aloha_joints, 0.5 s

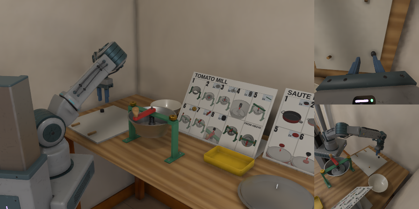R joints -141 -57 -115 83 -52 74 57, 643 -34 93, -1 0 -100, 45 89 -1, 38. Torso joints 430. Camera -849 -505 656, 93 11 -36, 12 -99 0
[-2.456, -0.987, -2.013, 1.451, -0.905, 1.286, 0.992, 0.35, 0.430]

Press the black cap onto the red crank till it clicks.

[-2.539, -1.062, -2.052, 1.378, -0.947, 1.261, 1.001, 0.35, 0.430]
